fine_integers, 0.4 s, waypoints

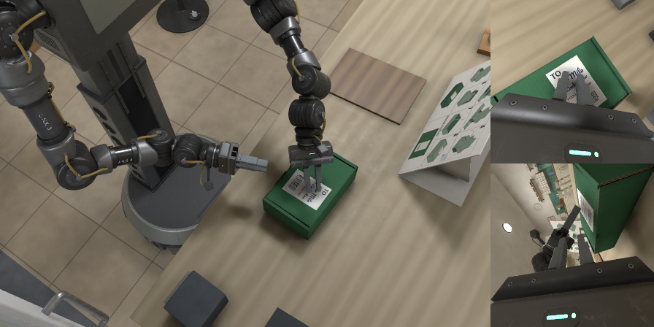R 504 -21 141, 90 42 -14, -15 0 -99, 21. L 643 17 104, 44 -47 -76, -74 -68 0, 16. Base. Camera 894 -478 1265, -34 34 -88, 80 59 -8
50395,-2132,14147,-14630,10012,-7896,2091,64293,1733,10358,24882,-10943,9110,1600,0,0,0

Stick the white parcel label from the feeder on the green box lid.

47132,-8500,17147,-14571,9918,-7980,7031,61793,1757,8858,24866,-10937,9101,1600,-7,0,8
